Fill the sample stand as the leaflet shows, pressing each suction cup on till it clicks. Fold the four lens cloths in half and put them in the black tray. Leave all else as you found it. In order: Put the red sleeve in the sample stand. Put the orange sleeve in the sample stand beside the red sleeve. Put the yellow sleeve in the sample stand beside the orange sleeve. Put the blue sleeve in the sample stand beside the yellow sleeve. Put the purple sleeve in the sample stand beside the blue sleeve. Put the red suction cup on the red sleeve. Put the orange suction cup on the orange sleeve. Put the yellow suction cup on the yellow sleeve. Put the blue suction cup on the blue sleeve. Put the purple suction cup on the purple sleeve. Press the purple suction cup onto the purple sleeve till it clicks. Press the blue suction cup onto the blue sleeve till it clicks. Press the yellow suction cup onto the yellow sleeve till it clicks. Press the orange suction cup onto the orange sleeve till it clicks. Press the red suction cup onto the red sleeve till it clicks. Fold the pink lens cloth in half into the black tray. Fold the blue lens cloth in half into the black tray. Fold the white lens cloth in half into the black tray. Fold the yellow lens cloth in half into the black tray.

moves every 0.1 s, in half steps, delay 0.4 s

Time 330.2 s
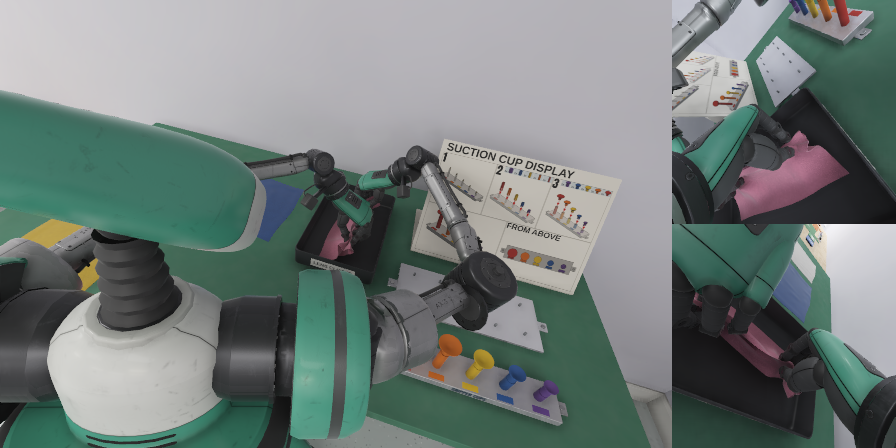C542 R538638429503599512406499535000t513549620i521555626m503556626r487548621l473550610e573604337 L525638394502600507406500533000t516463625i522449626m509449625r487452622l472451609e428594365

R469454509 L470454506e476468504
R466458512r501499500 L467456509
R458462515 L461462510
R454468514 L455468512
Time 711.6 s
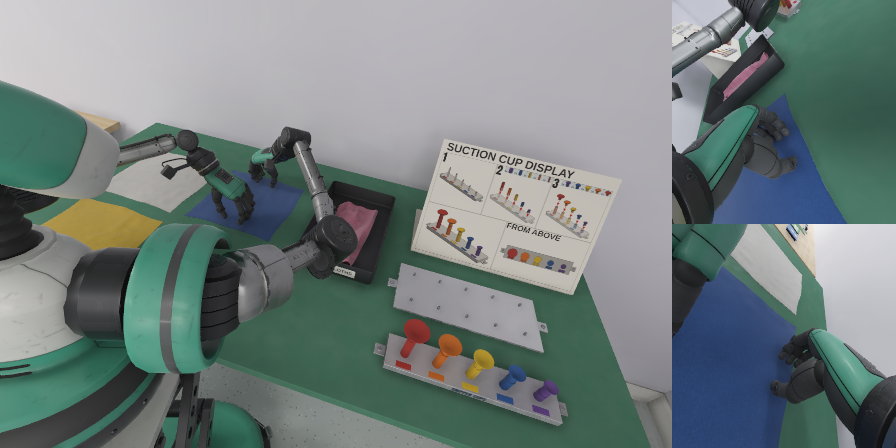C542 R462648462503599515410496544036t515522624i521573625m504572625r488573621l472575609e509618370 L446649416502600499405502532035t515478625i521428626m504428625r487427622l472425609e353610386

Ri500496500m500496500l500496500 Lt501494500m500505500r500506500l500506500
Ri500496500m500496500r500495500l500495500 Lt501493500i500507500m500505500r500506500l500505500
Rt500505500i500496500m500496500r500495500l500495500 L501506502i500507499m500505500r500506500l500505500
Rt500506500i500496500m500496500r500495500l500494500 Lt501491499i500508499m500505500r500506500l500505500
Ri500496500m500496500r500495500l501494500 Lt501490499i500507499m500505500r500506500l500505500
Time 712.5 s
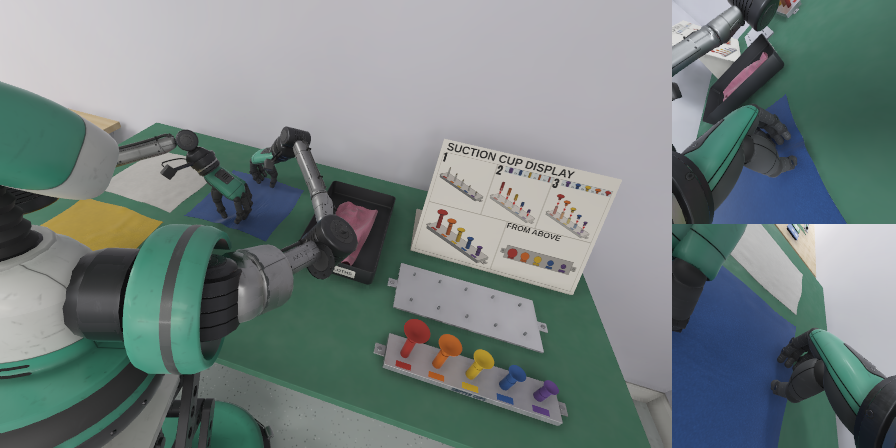C542 R462648462503599515410496544028t514523625i521565625m504565625r488564622l472567609e509618370 L446649416501600499405501532025t514477625i521437625m504437625r487438622l472436609e353610386

Rt500510499i500495500m500495500r500495500l500494500 Lt501488499i500505500m500505500r500506500l500504500
Rt501510499i500495500m500495500r500495500l500494500 Lt501486498i500505500m500505500r500505500l500505500
Rt501510499i500495500m500495500r500495500l500494500 Lt500491498i500505500m500505500l500505500
Rt501510499i500495500m500495500r500495500 Li500505499m500505500l500505500
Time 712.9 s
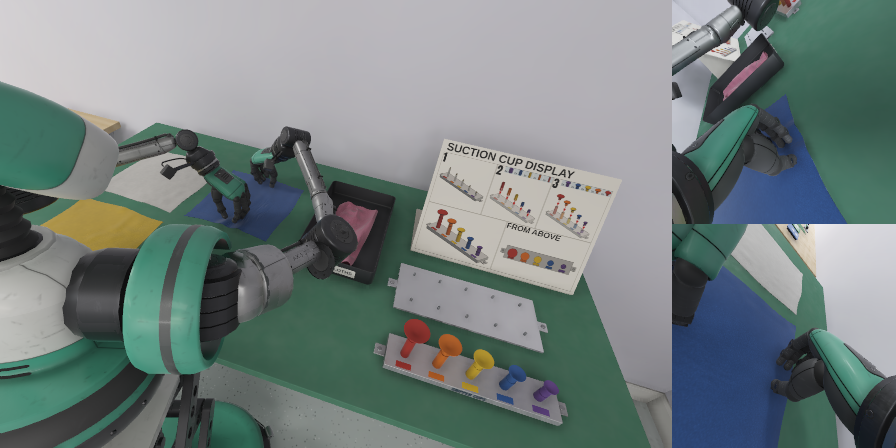C542 R462648462504599515410497544021t515524625i521560625m504560625r488558622l472559610e509618370 L446649417501600499405501532016t514474626i521443625m504443625r487446622l473442609e353610386

Rt501511499i500495500m500495500r500496500 L502506499t501489497i500502499m500501499
Rt501511499i500494499m500495500r500497500 Lt501483496i499503499m500501499
Rt501512499m500496500 Lt502480494i499504498m500501498
Rt501513499 L503506501t502484495i499506498m500502499
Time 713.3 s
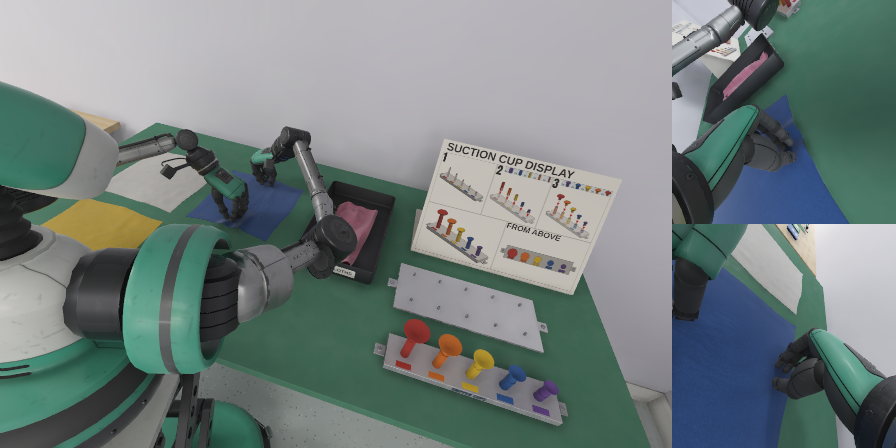C542 R462648462504599515410497544011t514528626i521554626m504553625r488551622l472551610e509618370 L446649417501600499405501532005t515469626i521449626m504449626r487452622l472448609e353610386

Rt501513498
Rt501513498 L501506502m500502499
Rt502513496i499498499m500498499 Lt503487495i500506497
Rt503518494i499495498m500497498 L501508502
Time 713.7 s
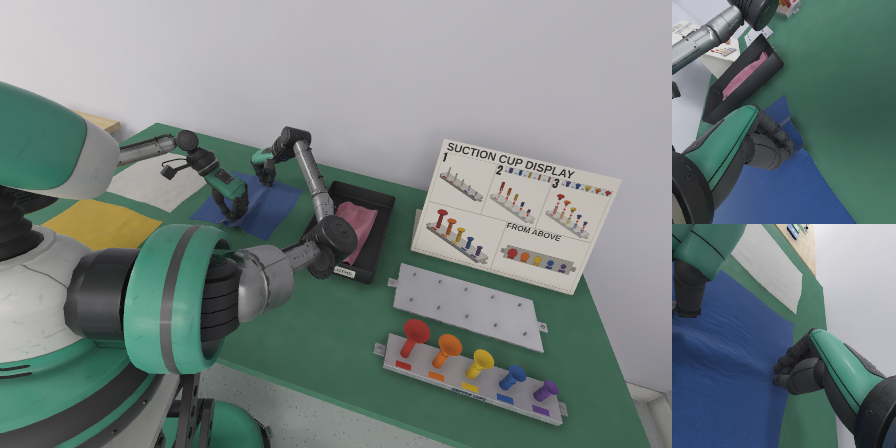C542 R462648462503599515410496544000t514532626i521547625m504547625r488547622l472549610e509618370 L446649416501600499405502532000t515460624i520452625m504452625r487453621l472451609e352610386

Rt503521492i499493497m500496498 Lm500503499
hold
hold
hold
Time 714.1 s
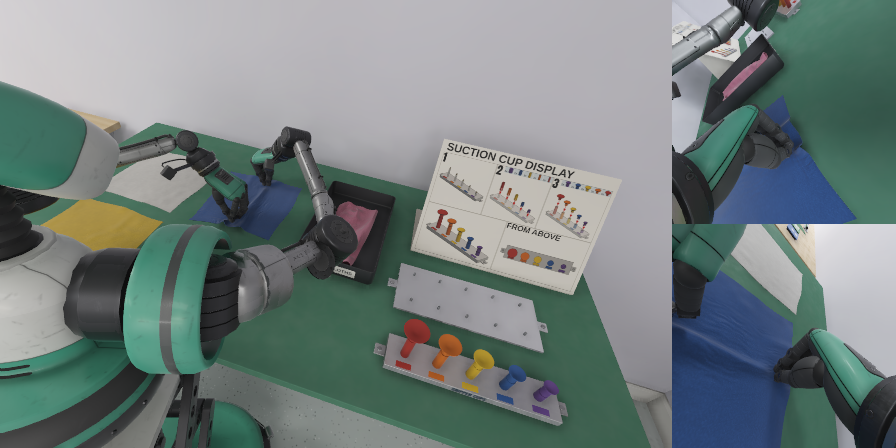C542 R462648462503599515410496544000t513537626i521546624m504546625r488547622l472549610e509618370 L446649416502600499405502532000t514459624i521452625m504452624r487453621l472451609e353610386

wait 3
R499508503
L498510501
hold
hold
L498508501
hold
hold
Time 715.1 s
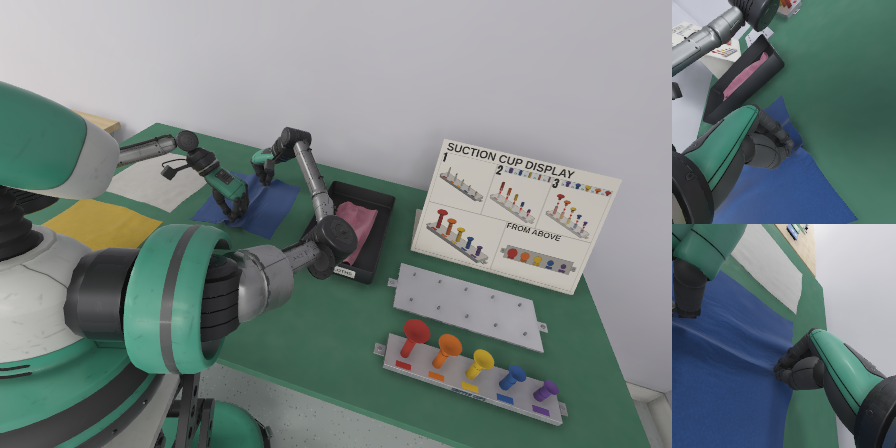C542 R462649462503599515410496544000t513540625i521547624m503546625r488547622l472549610e509618370 L446649417502600499405502532000t514458623i521451625m504452625r487453621l472451609e353610386

Rt503515495i499495498m501499499r500502500l500502500 Lt502490497i499504499m500500499r500498501l500498501
Rt502501498i500507501m500509500r500508500l498510501 Lt502502500i500493501m500491501r500491501l498490501
Rt502486500i501520502m500522501r499520502l498522501 Lt501516501i501483501m500480501r499481501l499480501
Rt502481500i500523501r500522501l500518500 Lt501520501i501477501m499479501r500480500l500481500
R498508501t502480500i501521501m501513500r500514499l501512499 Lt501520501i500476500m501483500r501487499
Rt502482499i499517499m501508499r500508498l502507499 L502508499t501518501i499480500m501485501r501490499l501493499
Rt502484500 Lt501516501i499486500m501489501l501495499
Ri499504500 Lt501514501i499492500m500494501r500497500
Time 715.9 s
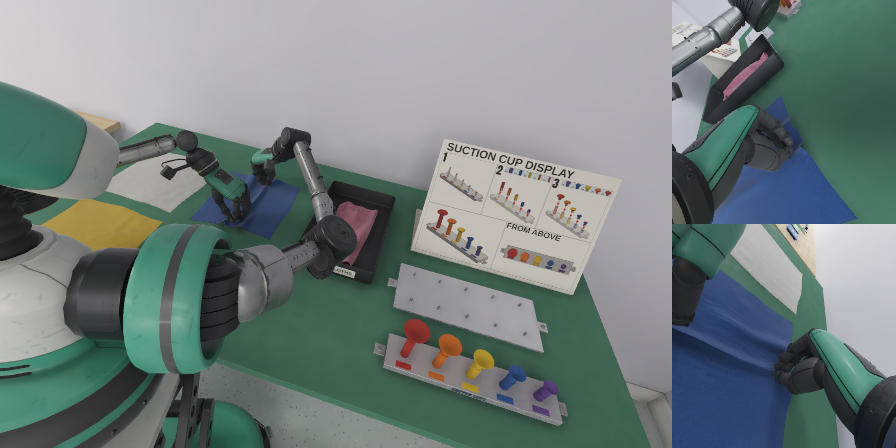C542 R462649462503599515410496544008t514536624i522556625m503561626r487561623l470564611e509618370 L446649417502600499405502532005t514463623i521445624m504440624r487439622l471436611e352610386

Rt502489501i500498501 Lt501514501i500496500
Rt501500501i500500501m500499500r500497500l500497500 Lt500500501i500500501m500498500r500502500l500501500
Rt501508500i500497499m500497499 Lt501492500i501505501m500502500
Rt501514499i500495499m500496499 Lt501486498i500509500m500503500
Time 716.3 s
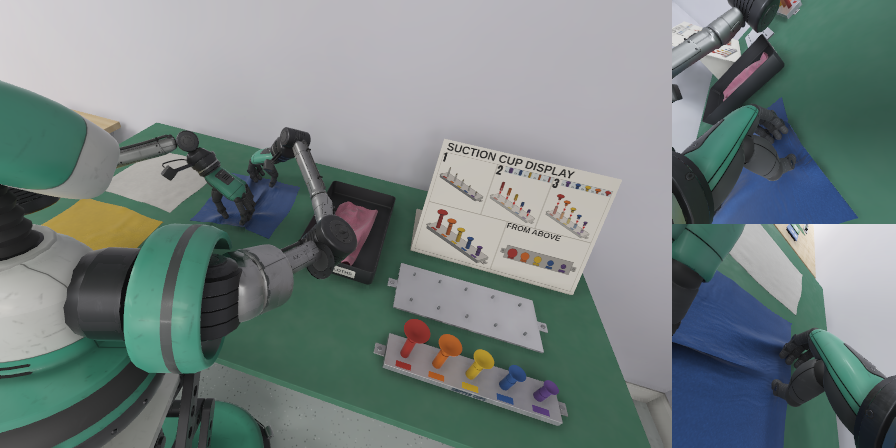C542 R462649462503599515410496544037t515522622i521576624m504572625r487572621l472574610e509618370 L447649416502600499405502532036t515475623i520422624m505425625r488427621l472426609e353610386

Rt501513498
Rt501511498i500497500m500497500r500498500l500499500 Lt501491498m500503500
Rt500492502i500502501m500503501r500503500l500504500 Lt499513503i501505500m500501501r500499500l500499500
Rt500486503m500504501 Li501505500
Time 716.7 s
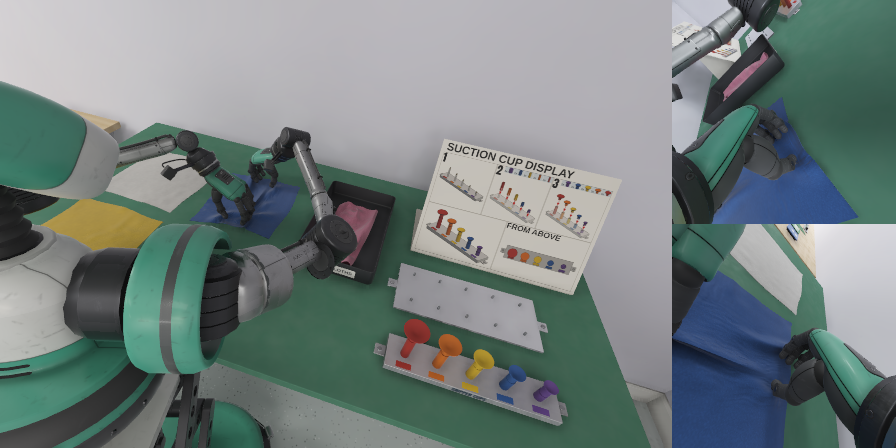C542 R462649462503599515410496544033t515524623i521573625m504571625r487570621l472572610e509618370 L446649416502600499405502532036t515474623i520421625m504425625r488428621l472426609e353610386

Lt499513502i501507500
Rt500486502i500502500 Lt499510501m499500500
Rt500487502 Lt500510501i500504500
Rt501486502 Lt500510501
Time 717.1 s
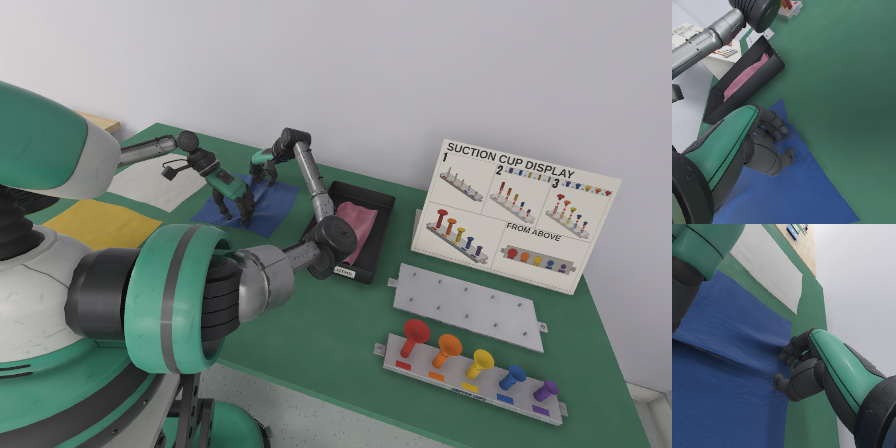C542 R462649462503599515410496544024t515531622i521570625m504570625r487571621l472573610e509618370 L447649416503600499405503532029t516469623i520423625m504428625r488428621l472426609e353611385

Rt501486501i500499500 Lt500510501
Rt501486501 Li500504499
Lt500509501
hold
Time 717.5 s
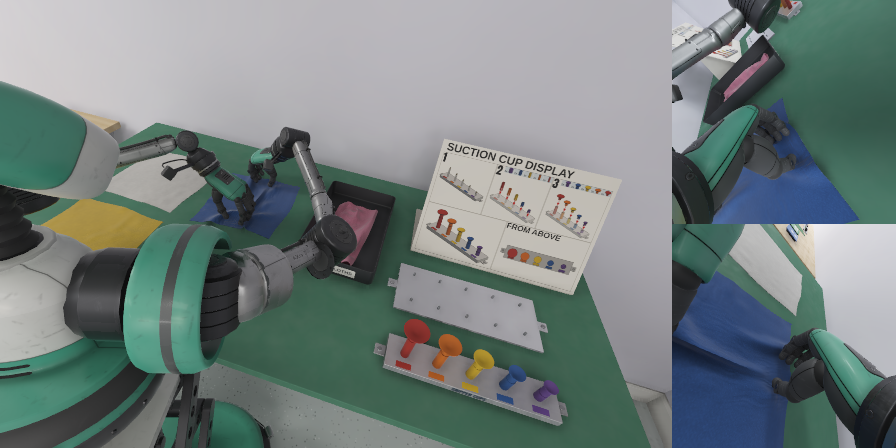C542 R461649462503599515410496544032t514526624i521573625m504572625r487573621l472575610e509618370 L447649416503600499405503532033t515475624i521427626m504427626r488428621l472426609e353611385

Lt500510502m501500500
Rt502489501 Li501500500
Li500499500
Lt500511502i500497501
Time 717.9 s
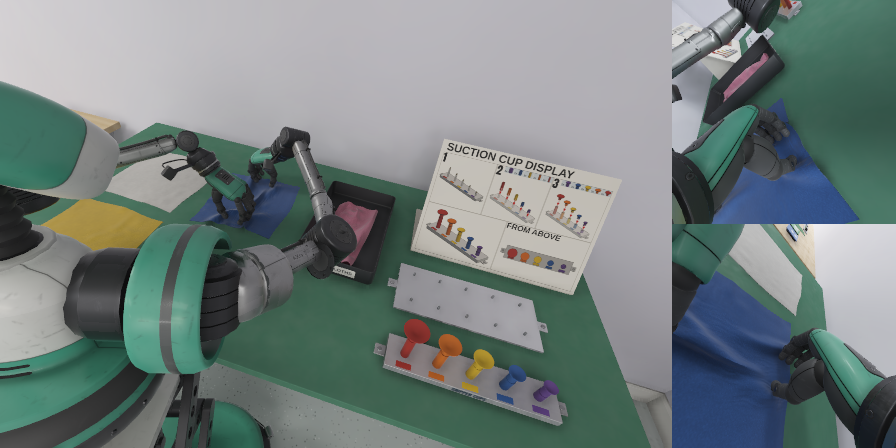C542 R461648462503599515410496544036t514521624i521572625m504572625r487573621l472575610e509618370 L447649416502600499405503532033t515477624i521430625m503428625r488428621l472426609e353610386

Lt500511501
Lt500512501i500498500
hold
Lt500513501
Rt502490501
Lt501513501
Rt502491501 Lt501514501
hold
Lt501514500
Rt502491502
R506510500497500499500t502492502 L493510505501500502500
R506512500497500497500
R506512500498502494500
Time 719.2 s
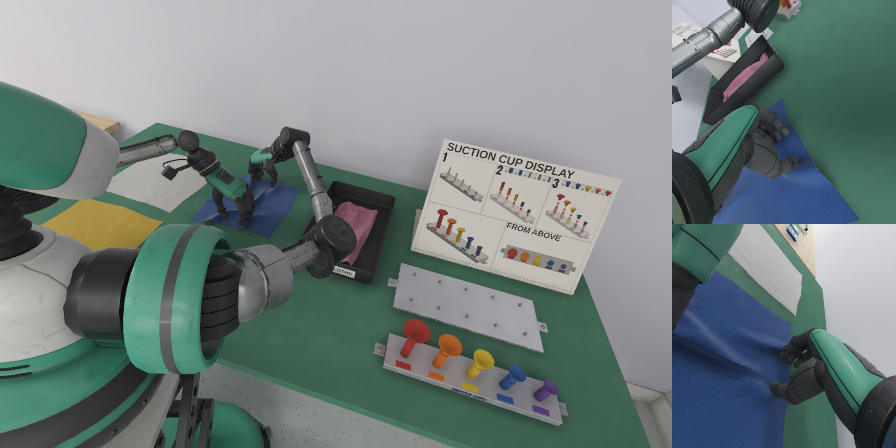C542 R461648462503599515410496544037t515520624i521572625m504572625r487573621l472575610e509618370 L447649416502600499405502532035t515477625i521428625m504428625r488428621l472426609e353610386

Rt502491500 L495508504499500504500m499500500
R506510500497500497500 L493510505t500507501
R506510500497500497500 Lt500505501
R506510498 Lt499495500i499503500
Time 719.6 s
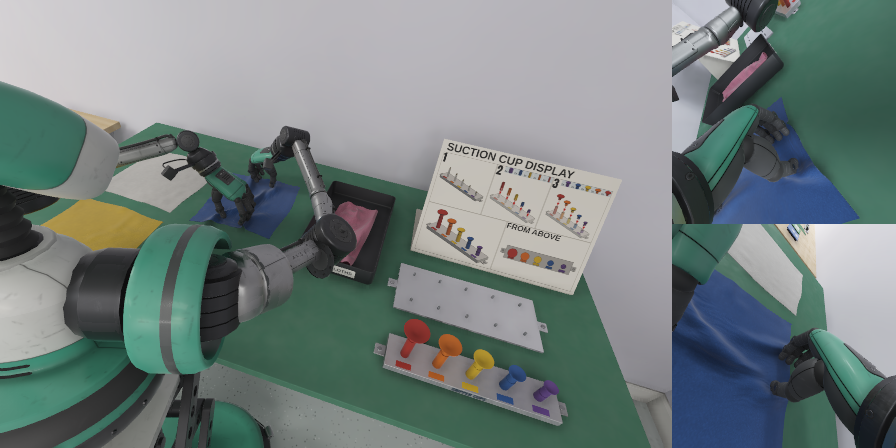C542 R461648462504599515410497543036t515521625i521572625m504572625r487573621l472575610e508618370 L447649416501600500405501532041t515483624i521427625m505428625r488428621l472425609e353610386

L497508503t499492500
Lt500490499i499504500
R504512501t501495500i501500500 Lt500491499i500505500
Rt501496500 Lt500492499i500505500
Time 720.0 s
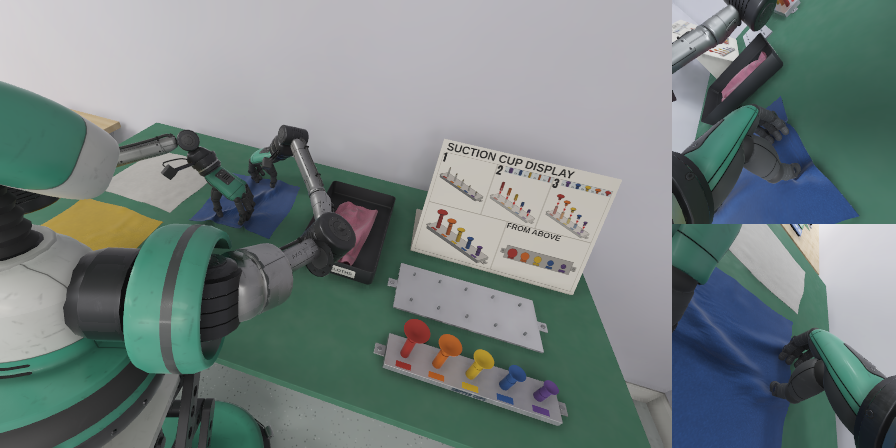C542 R462648462506599514410500544037t515520625i521572625m504572625r487573621l472575610e508617371 L446649416500600500405501532048t515489625i521425625m504427625r488428621l472425609e353610386

Rt501497500 L497510503t500498500i500506500
hold
Rt500498500 Lt500502500
Li500506499
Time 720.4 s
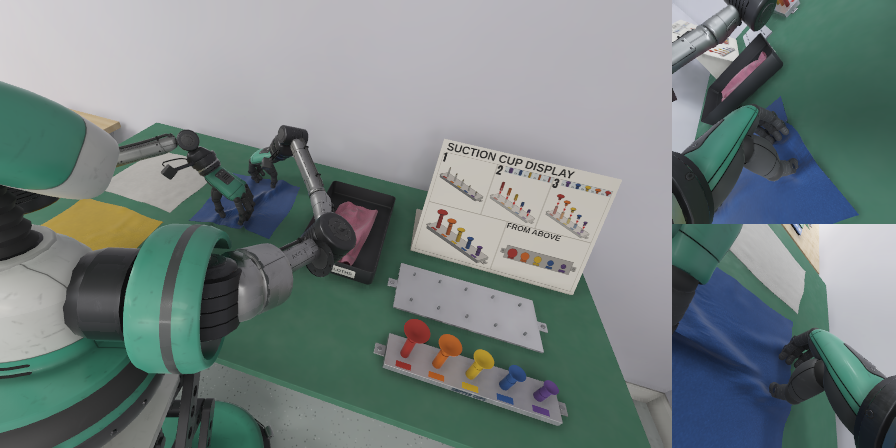C542 R462649462507599514410500544039t516518625i521572625m504572625r487573621l472575610e508617371 L446649416500600500405500533038t515480624i521425626m504427625r488428621l472425609e353610386

Rt500499500
hold
Rt500500501 L495510504501500504500i500506499
hold
Rt500501500i500499501 L495510504501500502500
Li500507499
Ri500498500 L493510505
Rt499501500i500499500
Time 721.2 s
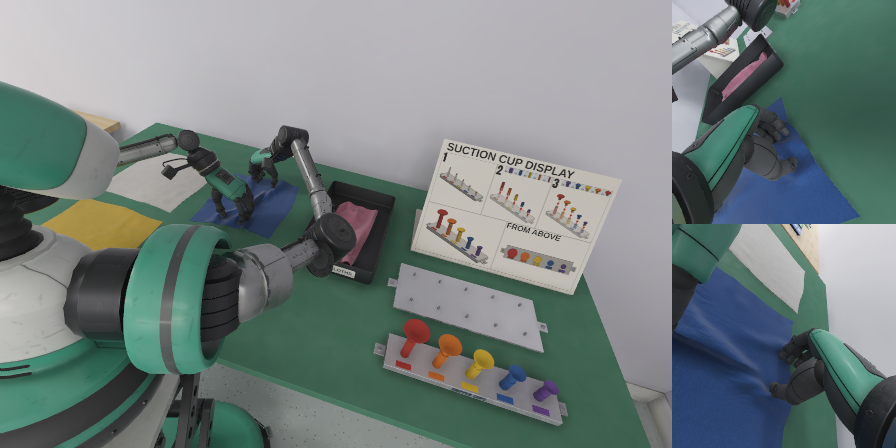C542 R462649462506599514410500544039t516519625i521573625m504572625r487573621l472575610e508617371 L446649416501600500405501532037t515479624i521427626m504428625r488428621l472425609e353610386

R504510501t499502500 Li500507498
hold
R503512501
Li500501500m501501500
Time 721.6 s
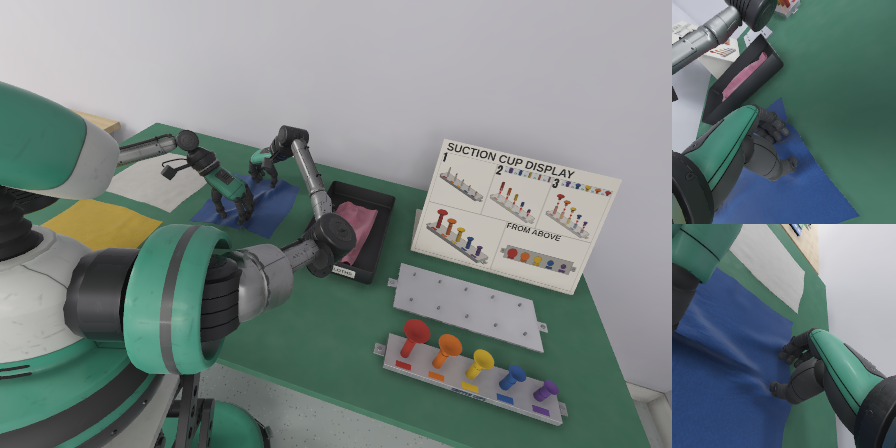C542 R462648462506599514410499544038t516519625i521572626m504572625r487573621l472575610e508618370 L446649416501600500405501532037t515479624i521427626m504428625r488428621l472425609e353610386

Li500496501
L497510503498500501500t500502501i500495501
Li500496501m500502500
Li500496501m500503500
